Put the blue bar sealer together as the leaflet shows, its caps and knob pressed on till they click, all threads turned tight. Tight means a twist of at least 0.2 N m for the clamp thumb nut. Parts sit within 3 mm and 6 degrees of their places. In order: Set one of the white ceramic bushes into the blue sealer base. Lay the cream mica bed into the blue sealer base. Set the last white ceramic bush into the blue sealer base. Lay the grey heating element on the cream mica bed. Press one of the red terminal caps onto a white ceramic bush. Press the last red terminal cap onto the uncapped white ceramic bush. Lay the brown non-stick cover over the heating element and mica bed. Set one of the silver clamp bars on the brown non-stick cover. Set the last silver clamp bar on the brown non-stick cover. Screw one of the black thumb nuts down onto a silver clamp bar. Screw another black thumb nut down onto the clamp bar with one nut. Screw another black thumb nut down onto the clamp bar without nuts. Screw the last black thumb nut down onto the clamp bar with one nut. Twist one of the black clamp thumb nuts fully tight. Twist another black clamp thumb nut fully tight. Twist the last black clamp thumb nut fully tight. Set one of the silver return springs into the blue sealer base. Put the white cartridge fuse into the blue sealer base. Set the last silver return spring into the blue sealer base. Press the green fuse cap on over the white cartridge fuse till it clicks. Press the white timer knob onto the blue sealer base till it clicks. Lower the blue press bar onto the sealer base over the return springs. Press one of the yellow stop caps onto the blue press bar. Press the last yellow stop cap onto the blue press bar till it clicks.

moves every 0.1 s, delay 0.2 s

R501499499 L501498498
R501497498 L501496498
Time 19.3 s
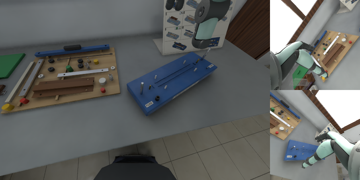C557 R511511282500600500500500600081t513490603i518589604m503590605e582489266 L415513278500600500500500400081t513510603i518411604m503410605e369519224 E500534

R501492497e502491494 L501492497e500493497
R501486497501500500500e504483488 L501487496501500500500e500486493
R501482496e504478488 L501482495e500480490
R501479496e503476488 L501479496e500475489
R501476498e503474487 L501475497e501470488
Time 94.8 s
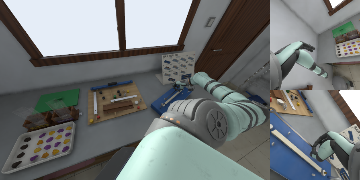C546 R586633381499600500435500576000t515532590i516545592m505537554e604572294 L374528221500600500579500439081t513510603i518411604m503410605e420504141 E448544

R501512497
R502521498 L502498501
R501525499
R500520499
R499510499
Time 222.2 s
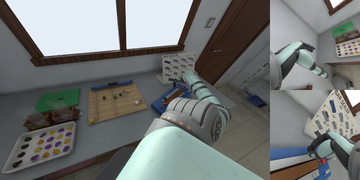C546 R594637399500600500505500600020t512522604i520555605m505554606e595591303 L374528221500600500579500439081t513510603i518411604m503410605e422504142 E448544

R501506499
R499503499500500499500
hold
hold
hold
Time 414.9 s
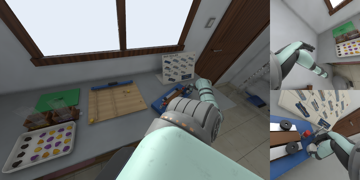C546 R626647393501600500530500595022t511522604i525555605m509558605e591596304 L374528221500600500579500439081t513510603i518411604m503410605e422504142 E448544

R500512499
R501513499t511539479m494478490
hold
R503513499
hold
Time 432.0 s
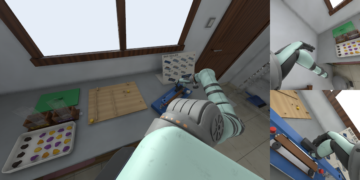C546 R588624378499600500435499576018t512524605i519555605m505555605e598591291 L374528221500600500579500439081t513510603i518411604m503410605e422504141 E448544

hold
hold
hold
hold
hold
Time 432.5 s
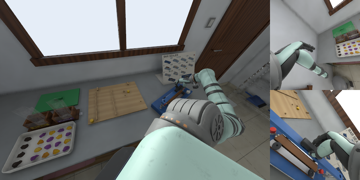C546 R588623378499600500435499576018t512524605i519555605m505555605e598591291 L374528221500600500579500439081t513510603i518411604m503410605e422504141 E448544

R499498500
R499500500500501499500
R499500499500502499500
R499499499
R499498499
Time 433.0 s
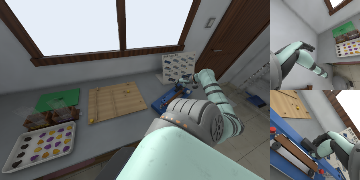C546 R588624378500600500435500576018t512524605i519555605m505555605e598591291 L374528221500600500579500439081t513510603i518411604m503410605e422504141 E448544

hold
Rt502511497
hold
hold
hold
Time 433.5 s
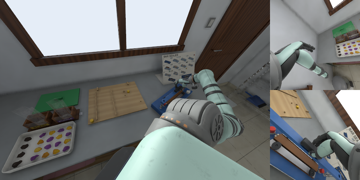C546 R588625378500600500436500577018t512524605i519555605m505555605e598592290 L374528221500600500579500439081t513510603i518411604m503410605e422504141 E448544

hold
hold
R499497499501500499500
hold
R499497499501500499500
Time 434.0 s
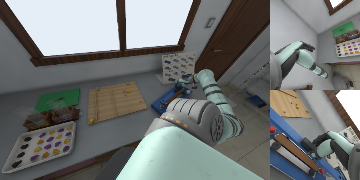C546 R588625378500600500436500577018t512524605i519555605m505555605e598592290 L374528221500600500579500439081t513510603i518411604m503410605e422504141 E448544

R499496499501500499500
R499496499501500499500
hold
hold
hold
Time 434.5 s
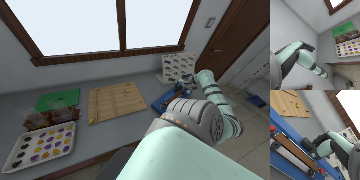C546 R588625378502600502436500577018t512524605i519555605m505555605e598592290 L374528221500600500579500439081t513510603i518411604m503410605e422504141 E448544

hold
hold
hold
R500497499499499501500
hold
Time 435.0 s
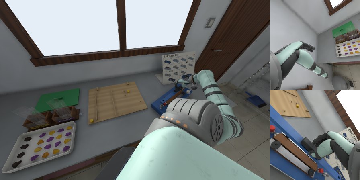C546 R588625378502600502436500577018t512524605i519555605m505555605e598592290 L374528221500600500579500439081t513510603i518411604m503410605e422504141 E448544

R499497499499499501500
hold
hold
hold
hold
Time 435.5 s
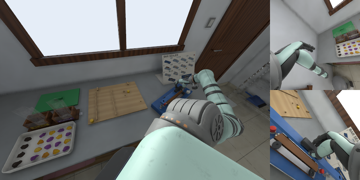C546 R588625378500600501435500576018t512524605i519555605m505555605e598592290 L374528221500600500579500439081t513510603i518411604m503410605e422504141 E448544

hold
R500499499501499500500
R500502499t500510497
R499503500
R499503500
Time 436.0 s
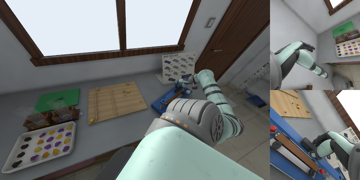C546 R588625378500600501435499576018t512524605i519555605m505555605e598592290 L374528221500600500579500439081t513510603i518411604m503410605e422504141 E448544

R499503499
R499503499
hold
hold
hold
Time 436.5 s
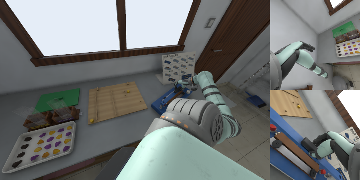C546 R588628378500600502434499575018t512524604i519554605m505555604e597594291 L374528221500600500579500439081t513510603i518411604m503410605e422504142 E448544

hold
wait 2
R500497500
R500493500
R500489500
R499486499
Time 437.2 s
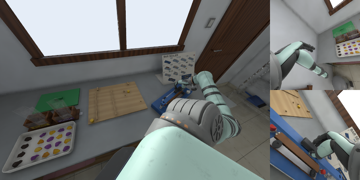C546 R588627378500600501434499575018t512524604i519554605m505555605e597593291 L374528221500600500579500439081t513510603i518411604m503410605e422504142 E448544

R499489498
hold
hold
hold
hold
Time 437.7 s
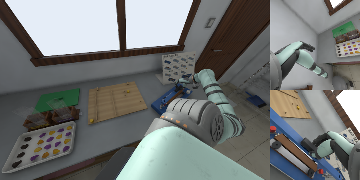C546 R588624378500600501434499575018t512524604i519555605m505555605e598591290 L374528221500600500579500439081t513510603i518411604m503410605e422504142 E448544

Rt502510498
hold
hold
hold
hold
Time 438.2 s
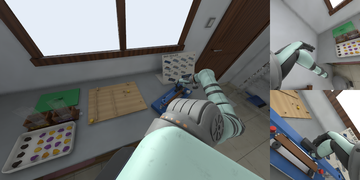C546 R588624378500600501434499575018t512524605i519555605m505555605e598591290 L374528221500600500579500439081t513510603i518411604m503410605e422504141 E448544

hold
R499498500500501499500
hold
R498498499500501499500
R498498498500502499500
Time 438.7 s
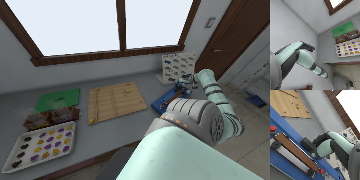C546 R588624378501600501435500576018t513524605i519555605m505555605e598591290 L374528221500600500579500439081t513510603i518411604m503410605e422504141 E448544

R499498499
hold
hold
hold
hold
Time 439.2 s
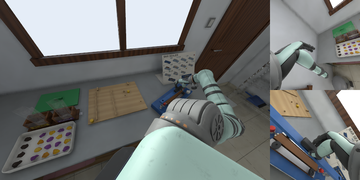C546 R588625378502600501436500577018t513524605i519555605m505555605e598591290 L374528221500600500579500439081t513510603i518411604m503410605e422504142 E448544

hold
hold
hold
R499496499500499500500
R499496499500498500500
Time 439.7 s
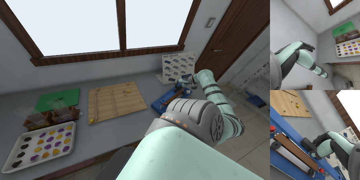C546 R588625378502600501436500577018t513524605i519555605m505555605e598591290 L374528221500600500579500439081t513510603i518411604m503410605e422504141 E448544

R500497499500498500500
R500497499
hold
hold
Rt500510497
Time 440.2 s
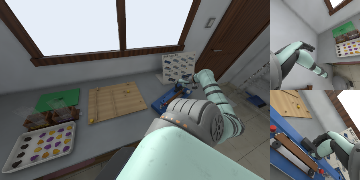C546 R588625378502600501435500576018t513524605i519555605m505555605e598591290 L374528221500600500579500439081t513510603i518411604m503410605e422504141 E448544

hold
hold
R499497499500499499500
hold
R499497499500499500500
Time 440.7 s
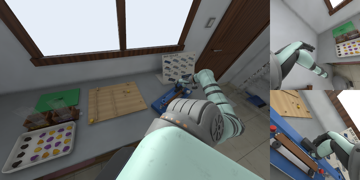C546 R588625378502600501434501575018t512524605i519555605m505555605e598591290 L374528221500600500579500439081t513510603i518411604m503410605e422504141 E448544

hold
hold
hold
hold
hold
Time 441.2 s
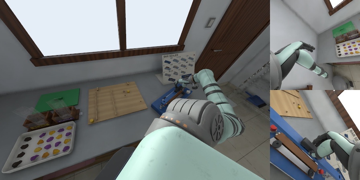C546 R588625378502600501433501575018t512524605i519555605m505555605e598591291 L374528221500600500579500439081t513510603i518411604m503410605e422504141 E448544

R499498499500501500500
R499499499500502501500
R499502500
R500504500500501500500
R500505499
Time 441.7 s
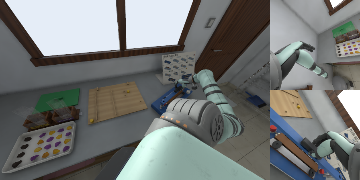C546 R588626378501600501435500576018t512524605i519555605m505555605e598591291 L374528221500600500579500439081t513510603i518411604m503410605e422504141 E448544

R499504499
hold
hold
R499497499
hold
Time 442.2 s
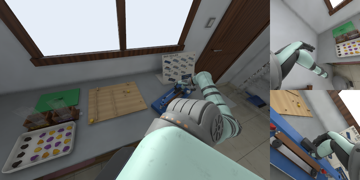C546 R588629378501600500435500576018t512524605i519555605m505555605e597593290 L374528221500600500579500439081t513510603i518411604m503410605e422504141 E448544

hold
hold
hold
hold
R499499499
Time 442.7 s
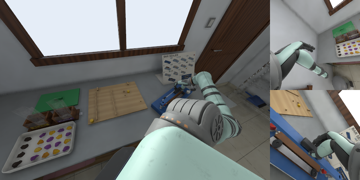C546 R588629378501600500435500576018t512524605i519555605m505555605e597593290 L374528221500600500579500439081t513510603i518411604m503410605e422504141 E448544

R499503499
R499506499
R499507499e494508500
R500506499
R500503499
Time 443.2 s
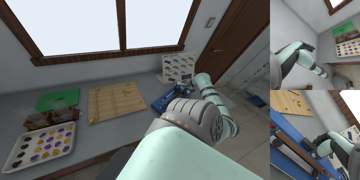C546 R588632378501600501435500576018t512524605i519555605m505555605e596595290 L374528221500600500579500439081t513510603i518411604m503410605e422504142 E448544

R499500499
hold
hold
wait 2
R500498499t500505499i500497499m500498499
Rt501500500i500499500m500499500
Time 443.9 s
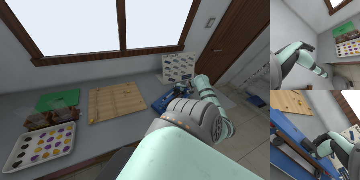C546 R588635378501600501435500576018t512524605i519555605m505555605e594597291 L374528221500600500579500439081t513510603i518411604m503410605e421504141 E448544

R499496499t500499500i500501500m500501500
Rt500498500i500502500m500502500
Rt500498500i500503500m500503500
Rt500498500i500503500m500503500
R500499500t500493500i500506500m500506500
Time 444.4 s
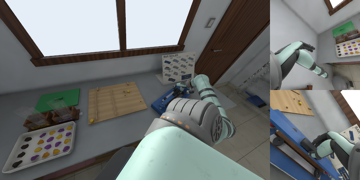C546 R588634378501600501435500576021t512522605i520556605m505556605e595597291 L374528221500600500579500439081t513510603i518411604m503410605e422504142 E448544

Rt500494500
hold
hold
hold
hold
hold
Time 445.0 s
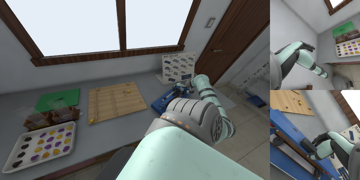C546 R588635378501600501435500576035t512516605i520563605m505563605e595597291 L374528221500600500579500439081t513510603i518411604m503410605e422504142 E448544

hold
R499494500
R499488499
R491484496500499500500
R477483492500497501500
R464488488500495501500
R454496484500494500500
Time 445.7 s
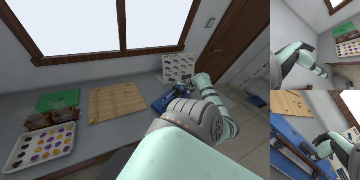C546 R585630377501600501434500575035t512516605i520563605m505563605e596595290 L374528221500600500579500439081t513510603i518411604m503410605e421504142 E448544

R448501482500494500500e495510491
R447502482500493501500e493511494
R448502483499493501500e493510498
R447502483499493501500e493509501
R447502482500493501500e492510503
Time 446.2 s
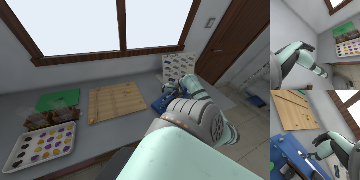C546 R559629368501600501426500567035t512516605i520563605m505563605e595598285 L374528221500600500579500439081t513510603i518411604m503410605e422504142 E448544

R448502482500493501500e491511506
R448502482499493501500e489511510
R448502483499493501500e487511513
R448502483500493501500e485512515
R448502483500493501500e482514517
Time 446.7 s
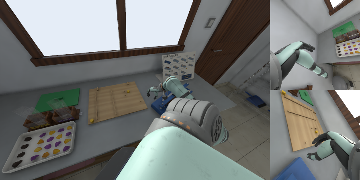C546 R530631358501600501418501557035t512516605i520563605m505563605e591603288 L374528221500600500579500439081t513510603i518411604m503410605e422504142 E448544

R448502483500493500500e479515519
R449502482500493500500e476514520
R449501482499493501500e473515521
R449501483499493501500e469515521
R449502483500493501500e466515520
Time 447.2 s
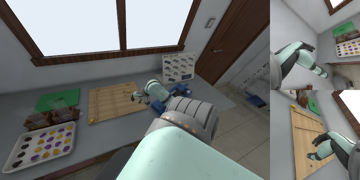C546 R502633348501600501411501546035t512516605i520563605m505563605e580611298 L374528221500600500579500439081t513510603i518411604m503410605e422504142 E448544

R449502482500493501500e463514517
R449502482499493501500e459513516
R449501482500493500500e457511513
R449501482500493500500e455510510
R449501482499494501500e455508508
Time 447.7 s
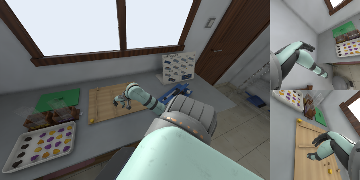C546 R473634338501600500406501534035t512516605i520563605m505563605e560619308 L374528221500600500579500439081t513510603i518411604m503410605e422504142 E448544

R450502482499494501500e455506506
R450502483500493501500e455504504
R450502483500493501500e455501502
R450502483500493501500e456498500
R457509485500494501500
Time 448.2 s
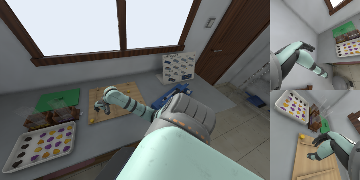C546 R444636329501600500402501522035t512516605i520563605m505563605e534623312 L374528221500600500579500439081t513510603i518411604m503410605e422504142 E448544

R469521488500496501500
R483523493500498501500
R495517498
R501510501
R502505501
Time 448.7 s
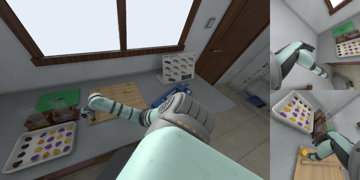C546 R426645322501600501401501514035t512516605i520563605m505563605e519622311 L374528221500600500579500439081t513510603i518411604m503410605e423504142 E448544

hold
R501500500
hold
hold
hold
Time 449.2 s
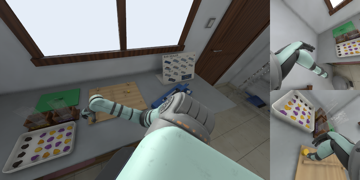C546 R426647322500600501401500514035t512516605i520563605m505563605e519623310 L374528221500600500579500439081t513510603i518411604m503410605e422504142 E448544

hold
hold
R503499500
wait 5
R502504501
R502511501499499500500
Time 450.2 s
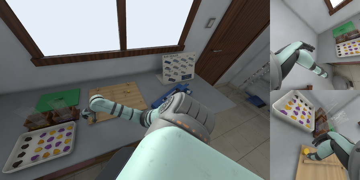C546 R427647322500600501401500514035t512516605i520563605m505563605e520623310 L374528221500600500579500439081t513510603i518411604m503410605e422504142 E448544

R502517501
R501520501
R501516501
R501510500
hold
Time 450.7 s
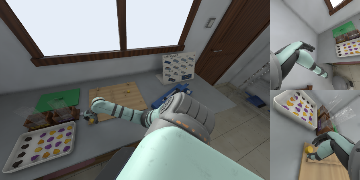C546 R427655323500600500401501513035t512516605i520563605m505563605e521623310 L374528221500600500579500439081t513510603i518411604m503410605e422504142 E448544

hold
hold
Rt501507499i500496500m501496500
hold
Rt501507500i500496500m500496500
Ri500496500m500496500
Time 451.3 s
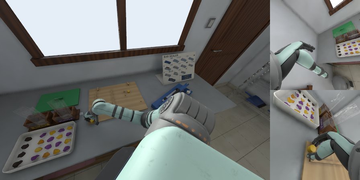C546 R427658323500600500401500513033t512516605i520562605m505562605e521624309 L374528221500600500579500439081t513510603i518411604m503410605e422504142 E448544

Rt500503500i500496500m500496500
Rt500504500i500496500m500496500
Ri500496500m500496500
Rt500499500i500501500m500495500
Rt500502500i500499500m500499500
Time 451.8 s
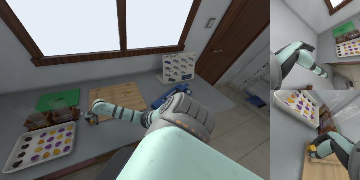C546 R427658323500600500401500513020t513523604i520556605m506556605e521624309 L374528221500600500579500439081t513510603i518411604m503410605e422504142 E448544

Rt500507498i500497499m500499499
R501496500
R501490500m500498499
R506481500t501505499m500497499
R513471499
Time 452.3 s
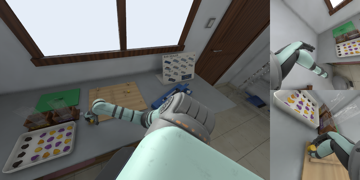C546 R427657323500600500401500513018t513525604i520555605m506555605e521623309 L374528221500600500579500439081t513510603i518411604m503410605e422504142 E448544

R524468498500499500500i499496499
R536470497500498500500t501506498
R544472497500497500500t501507498m500497499
R546473497500497500500
R546473497499497500500e535496504
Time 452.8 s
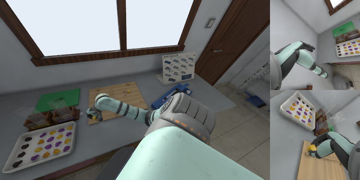C546 R437643322500600500401500512018t513525604i520555605m506555605e529623311 L374528221500600500579500439081t513510603i518411604m503410605e423504142 E448544

R546473497499497499500
R543475497500498499500
R539477497500498500500
R532481497500498499500
R522487498499498499500
